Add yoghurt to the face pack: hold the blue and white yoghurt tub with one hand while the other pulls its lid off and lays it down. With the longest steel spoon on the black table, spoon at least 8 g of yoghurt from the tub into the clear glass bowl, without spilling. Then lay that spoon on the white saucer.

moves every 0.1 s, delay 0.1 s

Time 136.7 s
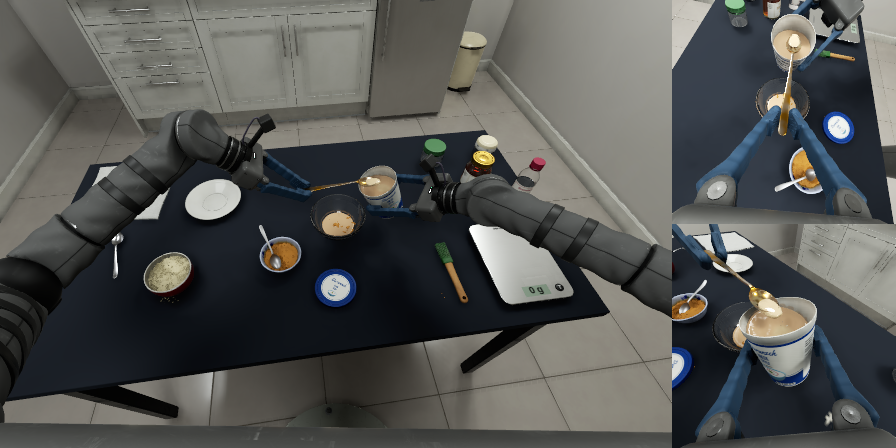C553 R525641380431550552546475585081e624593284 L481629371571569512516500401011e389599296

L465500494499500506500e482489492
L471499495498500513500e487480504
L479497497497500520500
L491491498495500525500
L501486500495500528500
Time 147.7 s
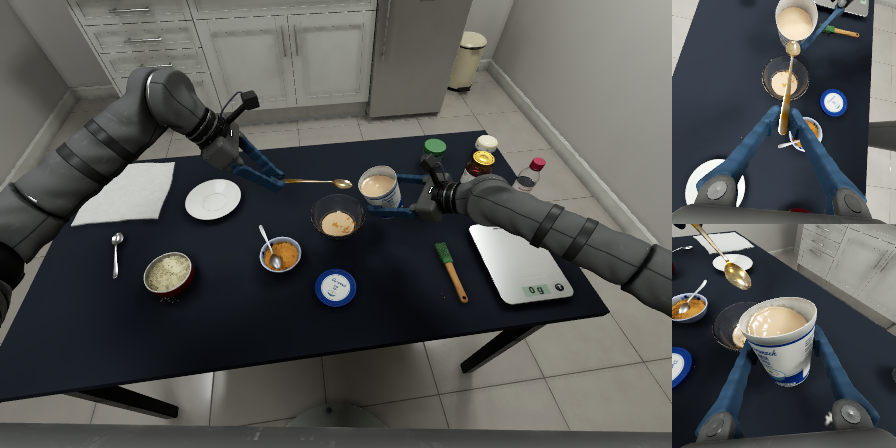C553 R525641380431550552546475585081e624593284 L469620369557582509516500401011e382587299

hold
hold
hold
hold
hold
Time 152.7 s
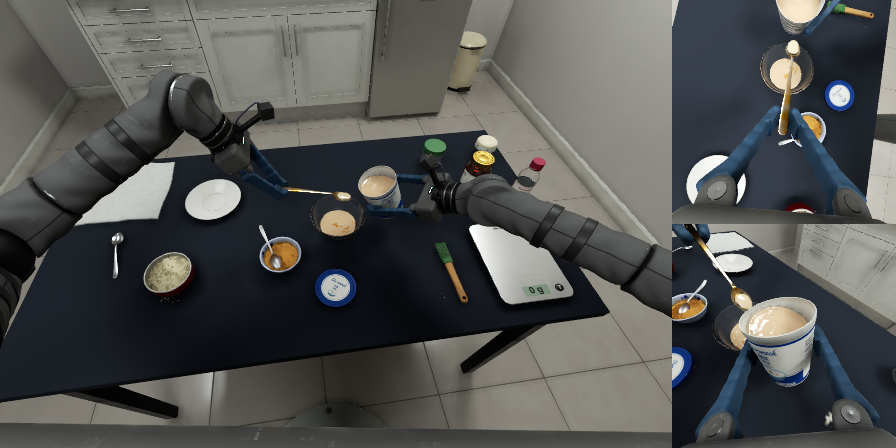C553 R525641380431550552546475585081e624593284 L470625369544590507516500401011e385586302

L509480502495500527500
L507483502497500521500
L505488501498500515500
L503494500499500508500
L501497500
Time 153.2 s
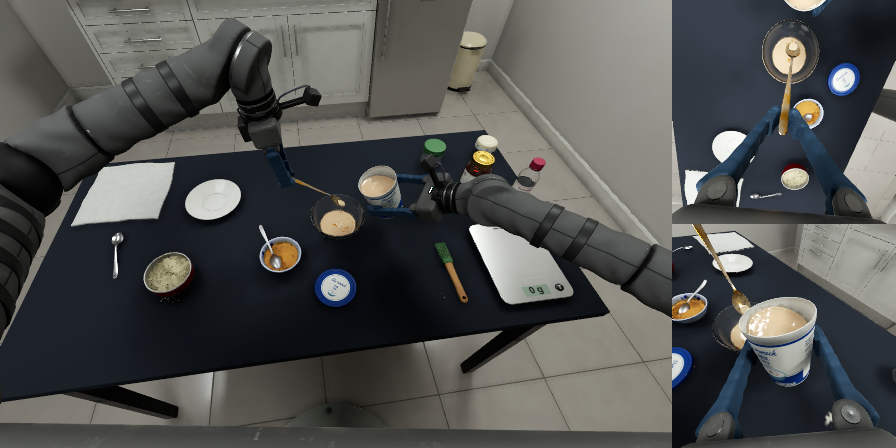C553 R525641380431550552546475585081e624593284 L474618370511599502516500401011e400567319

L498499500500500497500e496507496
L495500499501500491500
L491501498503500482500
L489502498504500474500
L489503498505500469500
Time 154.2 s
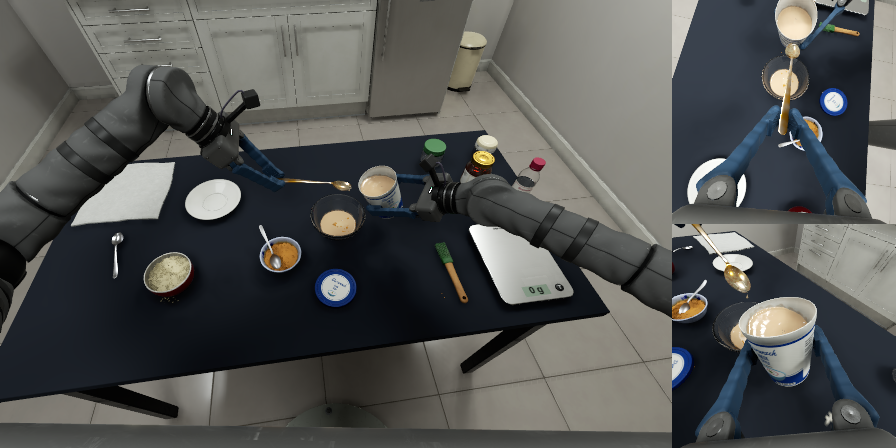C553 R525641380431550552546475585081e624593284 L469619369557581509516500401011e383587300

hold
hold
hold
hold
hold
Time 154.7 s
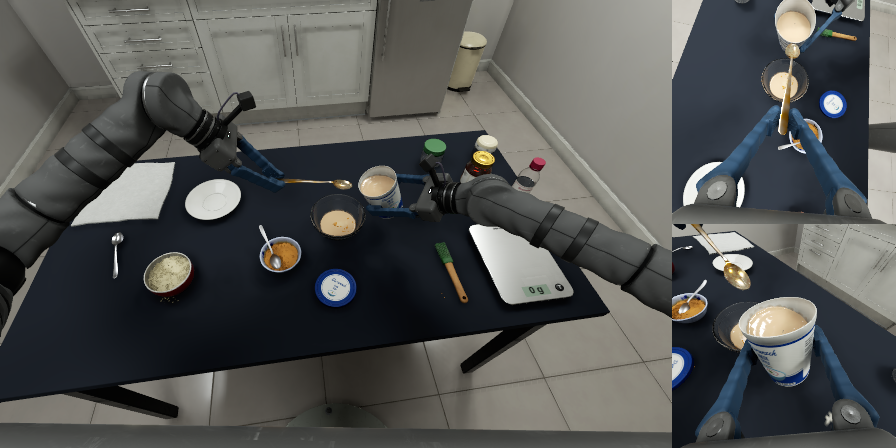C553 R525641380431550552546475585081e624593284 L469620369559580510516500401011e382589298

hold
hold
hold
hold
hold
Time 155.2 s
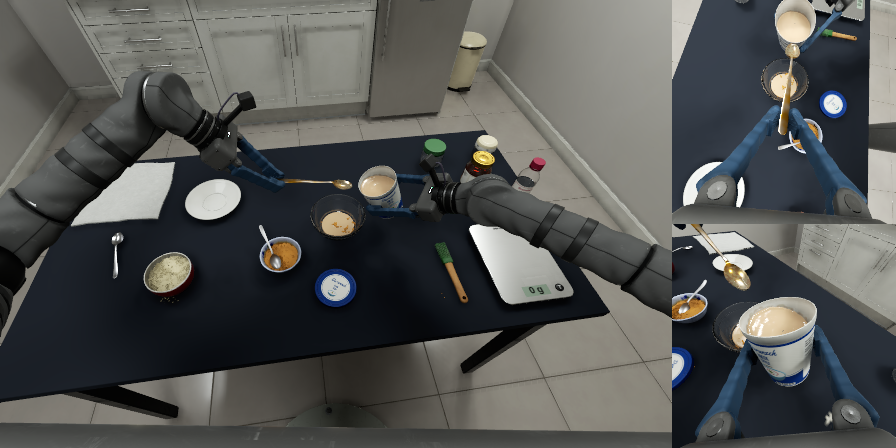C553 R525641380431550552546475585081e624593284 L469620369559580509516500401011e382589298

hold
hold
hold
hold
hold
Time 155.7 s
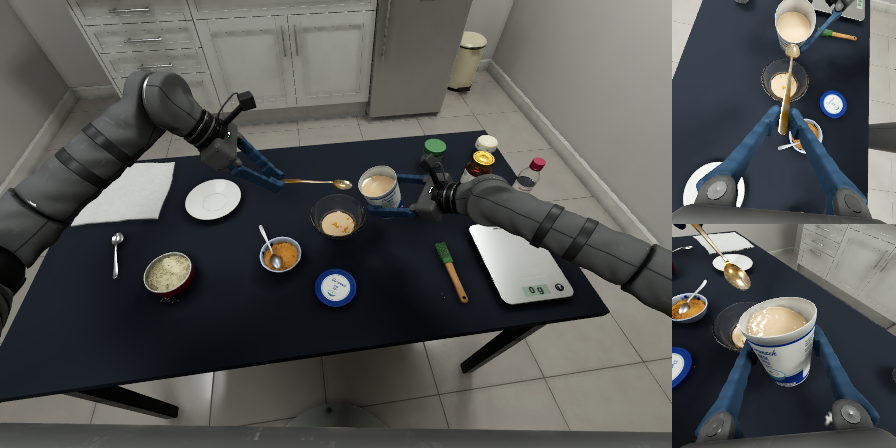C553 R525641380431550552546475585081e624593284 L469620369559580509516500401011e382589298

hold
hold
hold
hold
hold
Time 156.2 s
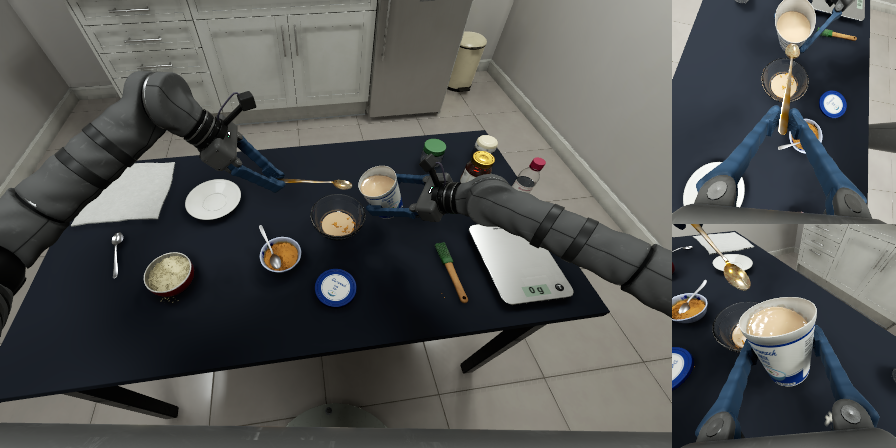C553 R525641380431550552546475585081e624593284 L469620369559580509516500401011e382589298

hold
hold
hold
hold
hold
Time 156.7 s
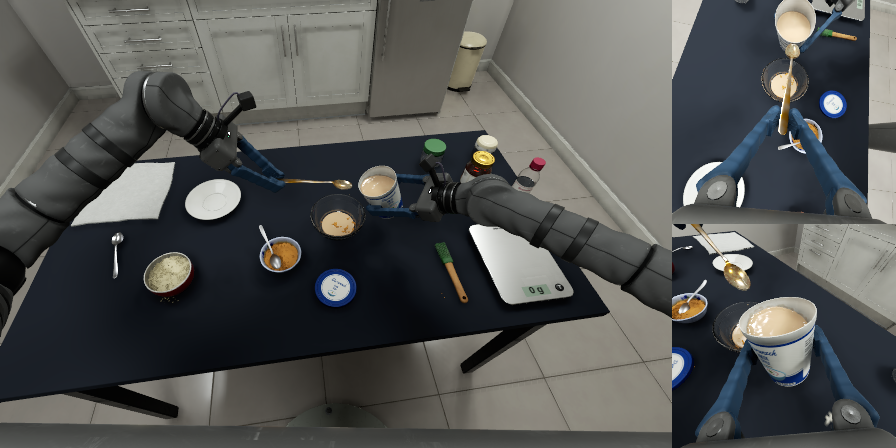C553 R525641380431550552546475585081e624593284 L469620369559580509516500401011e382589298

hold
hold
hold
hold
hold
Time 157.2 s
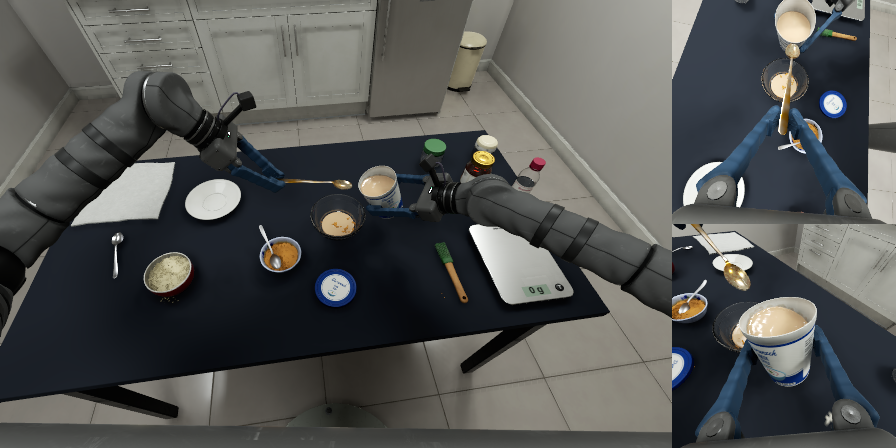C553 R525641380431550552546475585081e624593284 L469620369559580509516500401011e382589298

hold
hold
hold
hold
hold
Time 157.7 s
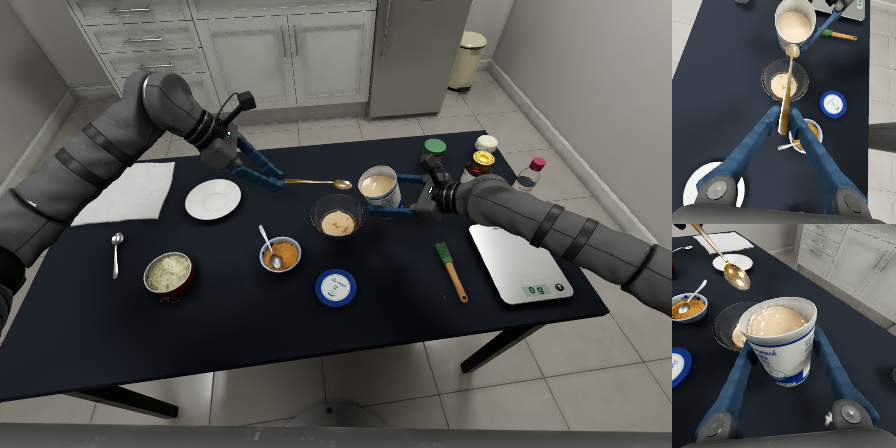C553 R525641380431550552546475585081e624593284 L469620369559580509516500401011e382589298

hold
hold
hold
hold
hold
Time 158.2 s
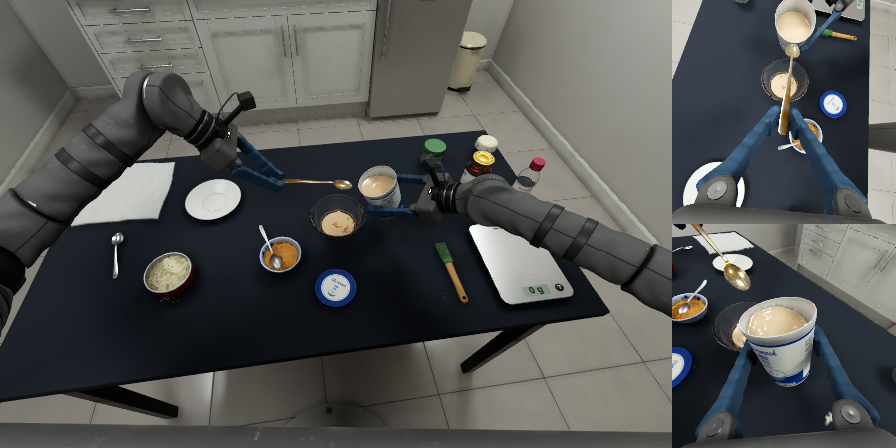C553 R525641380431550552546475585081e624593284 L469620369559580509516500401011e382589298

hold
hold
hold
hold
hold
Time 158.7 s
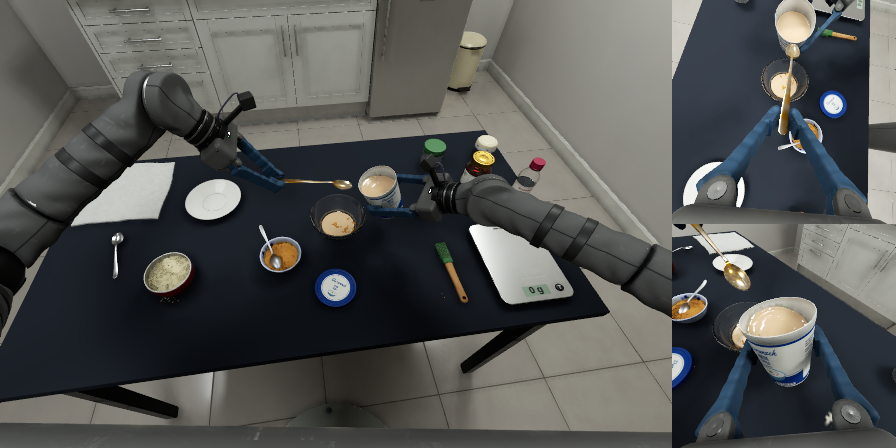C553 R525641380431550552546475585081e624593284 L469620369559580509516500401011e382589298

hold
hold
hold
hold
hold
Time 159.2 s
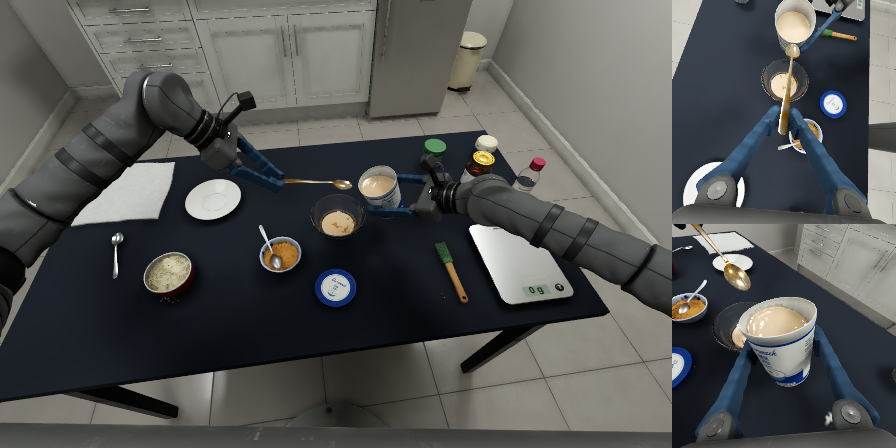C553 R525641380431550552546475585081e624593284 L469620369559580509516500401011e382589298

hold
hold
hold
hold
hold
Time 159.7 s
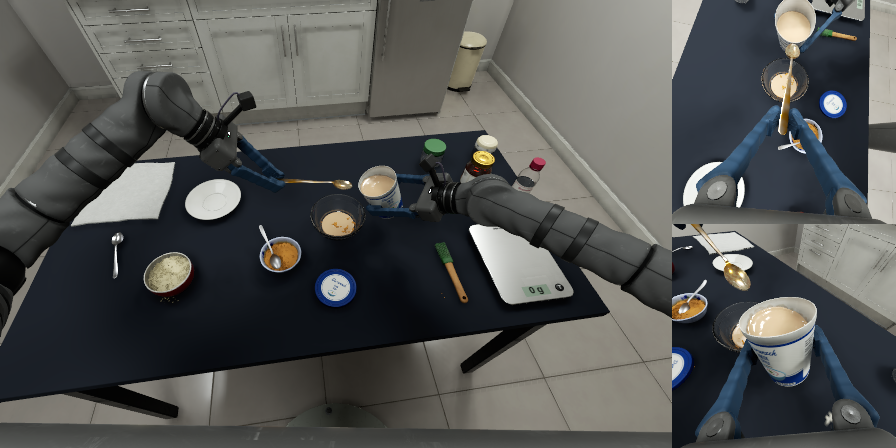C553 R525641380431550552546475585081e624593284 L469620369559580509516500401011e382589298

hold
hold
hold
hold
hold
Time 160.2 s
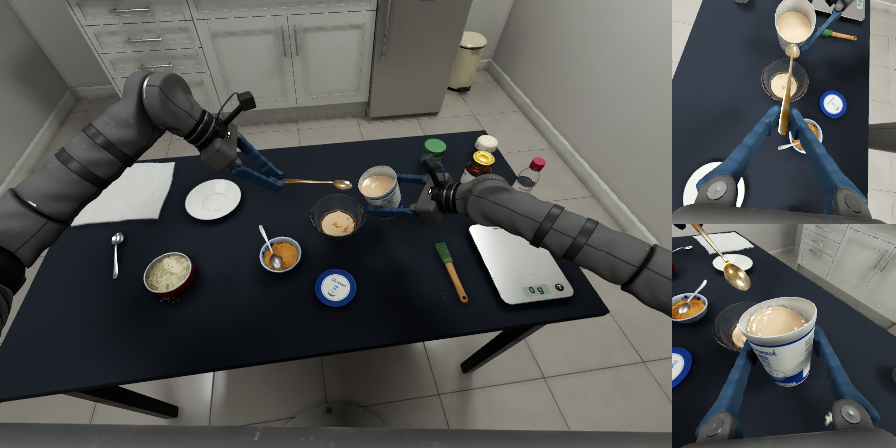C553 R525641380431550552546475585081e624593284 L469620369559580509516500401011e382589298

hold
R500498500500500502500
R501497500499500505500 L499500500
R501496500498500510500 L494503500501499498500
R502496500498500513500 L486507501501497495500
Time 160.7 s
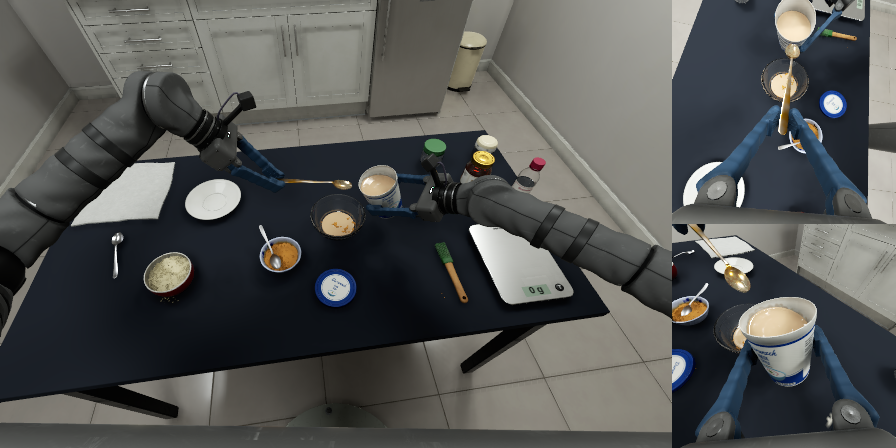C553 R525640380429548552547478585081e624593284 L469620369559580510516500401011e382589298

R502495500497500516500 L472514502502495491500e484517471
R502494501497500518500 L460519503503493487500e479521459
R504494502497501518500 L449524503504491485500e477522451
R507495504498502517500 L444525504504490484500
R516497510499504514500 L441522505504489487500
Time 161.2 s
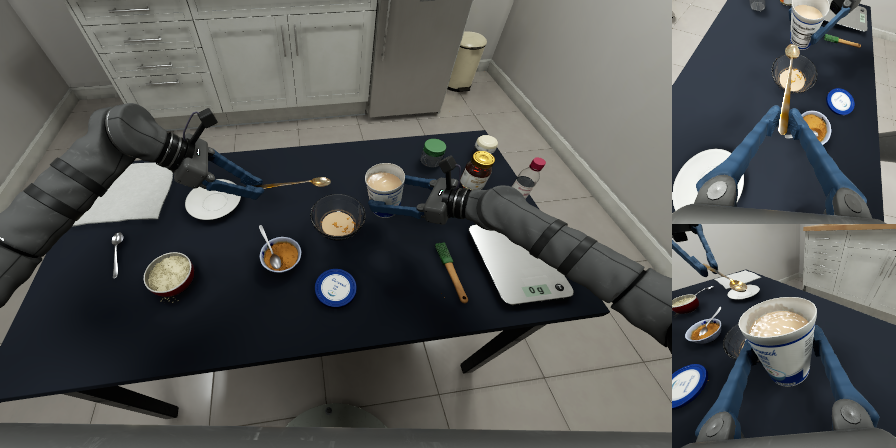C553 R526638381419532550551493586081e622602279 L455627370570569518525500403011e375595286

R525501518500506510500 L440519506503488490500
R534505525500509505500 L438514507502487495500
R540508529500510502500 L437511508500487499500
R543509531500511500500 L436508509500486501500
R544510532500511500500 L435507509499486501500e488493482
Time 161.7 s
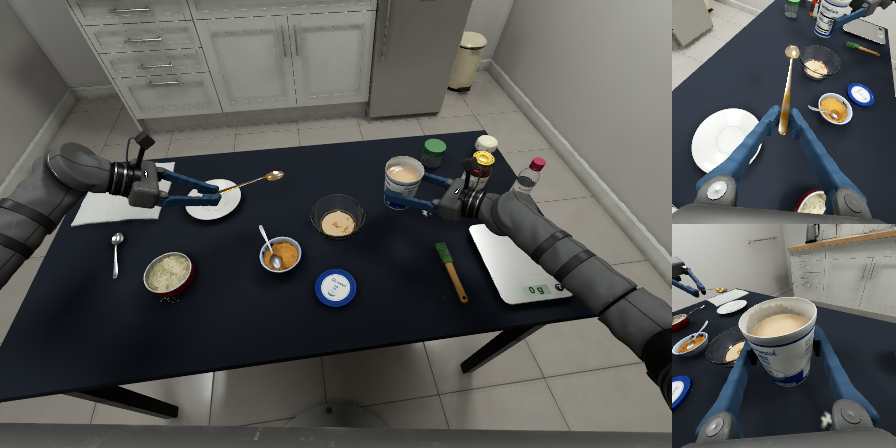C553 R539640390422523558560500580081e618609274 L428634373572561533542500409011e367597270

R542511531500511500500 L435507508499486501500e490494484
R538513528500511500500 L436508508499487501500
R528517521500508500500 L442513507499488502500
R519521513500506500500 L450521506499489503500
R508521506 L465534505499492503500
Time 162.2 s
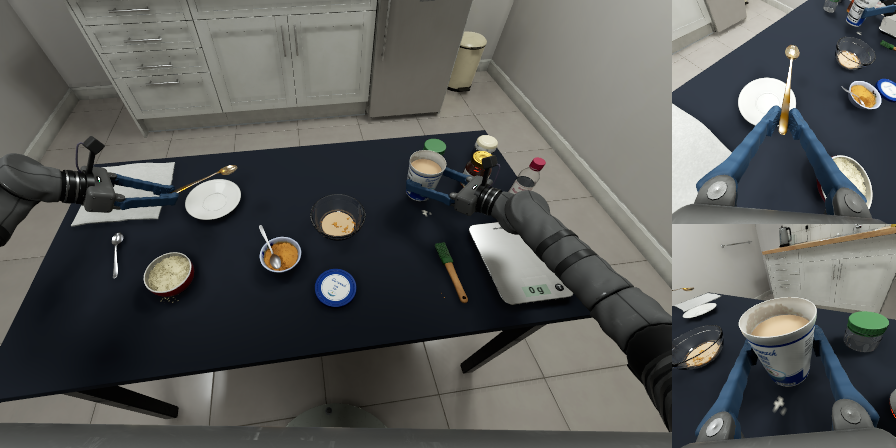C553 R555647402431523569571500571081e613612277 L399639377563563546560499420011e363594263

R504519502 L479545503498495503500
R501513501 L491551501498498503500
R500508501 L497548500498499503500
R499503500 L499537499
L500525500
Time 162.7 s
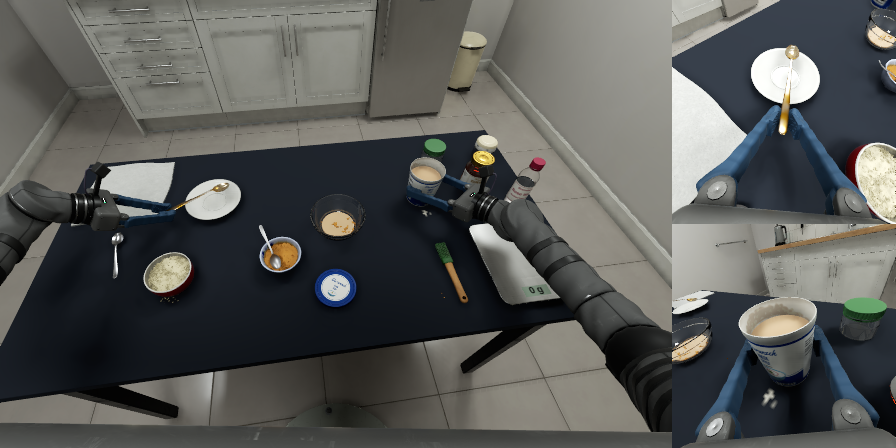C553 R556652403432523570572500570081e609615277 L394657377559566547563499422011e366599265

L500514500
L500508500
L500504500500500501500
hold
hold
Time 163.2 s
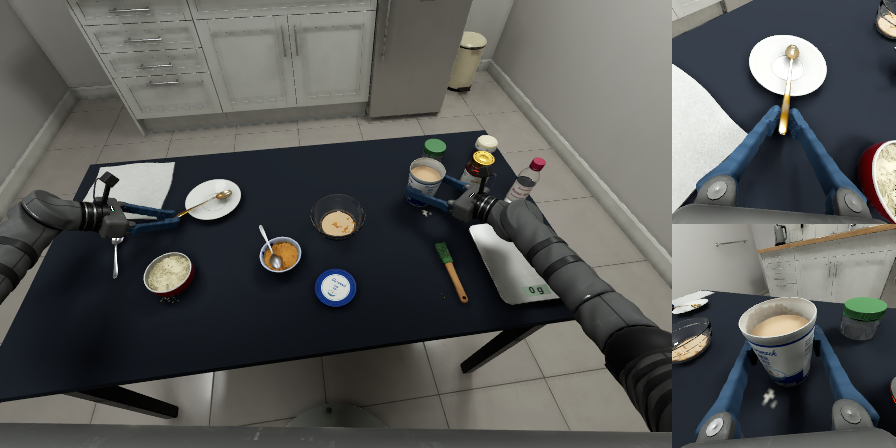C553 R556652403432523570572500570081e609615277 L394662377558566547563500422011e368601266

hold
hold
hold
hold
R500501500499500500537 L500500500500500500525
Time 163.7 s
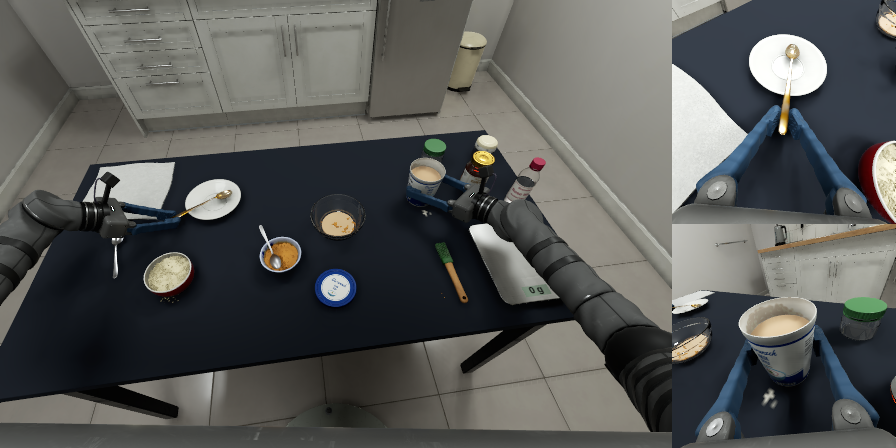C553 R556652402432523570572500570081e609615277 L394662377558567547563500422011e368601266

hold
hold
hold
hold
hold
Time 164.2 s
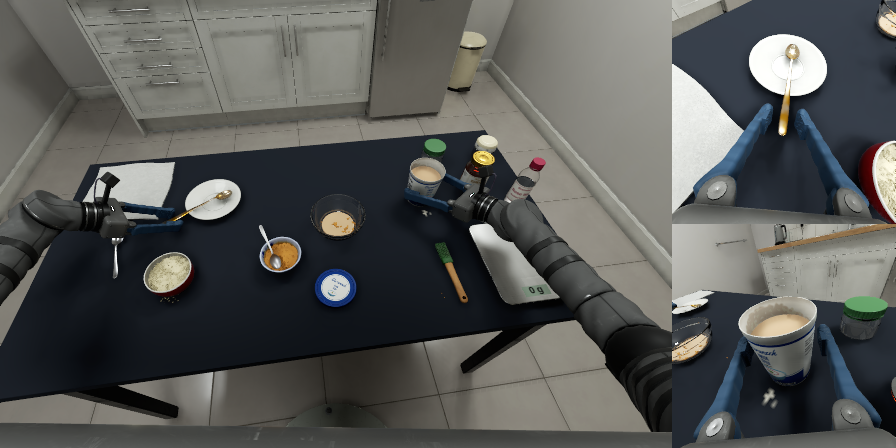C553 R556653403432523570572500570118e609615277 L394662377558567547563500423036e368601266

hold
hold
hold
hold
hold
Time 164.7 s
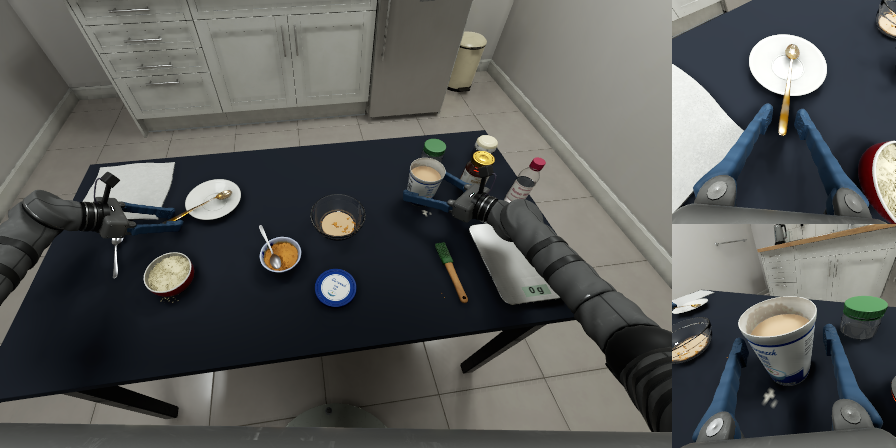C553 R556653403432523570572501570118e609615277 L394662377558567547563500422036e368601266

hold
hold
hold
R501499499 L500499499
R503498497 L499496499
